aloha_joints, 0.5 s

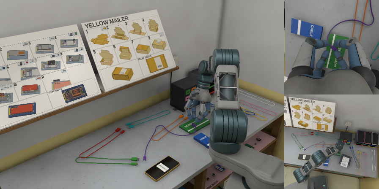R joints 10 54 44 81 -26 69 10, 457 -346 72, 3 32 -95, 63 -74 -23, 32, tips 0 -25 158, 26 0 157, 0 25 157, -25 0 158. Torso joints 579. Base. Camera 37 814 854, 48 -74 -47, -85 -53 -1
[0.177, 0.951, 0.774, 1.416, -0.459, 1.196, 0.168, 0.20, 0.000, -0.025, 0.158, 0.026, 0.000, 0.157, 0.000, 0.025, 0.157, -0.025, 0.000, 0.158, 0.579, 0.000, 0.000, 0.000]

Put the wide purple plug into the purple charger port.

[0.205, 1.048, 0.714, 1.584, -0.618, 1.003, 0.643, 0.20, 0.000, -0.025, 0.158, 0.027, 0.000, 0.158, 0.000, 0.025, 0.157, -0.025, 0.000, 0.158, 0.579, 0.000, 0.000, -0.001]
